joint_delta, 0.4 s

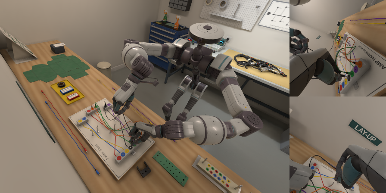R joints 132 24 -84 82 -122 77 -120, 930 5 258, 14 -1 -99, 99 1 14, 0, tips 24 51 134, 28 65 135, 9 56 79. L joints 112 42 -77 83 106 -39 -70, 936 105 105, 59 -17 -79, -1 98 -21, 0, tips 20 -45 154, 25 -65 155, 8 -56 79. Torso joints 356. Base. Camera 1207 352 777, -59 -45 -67, -68 72 11

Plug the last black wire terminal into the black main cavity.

Rt504522486i504481487m500500500 L496502502499501500495500t502489497i501510497m500500500 B500500500
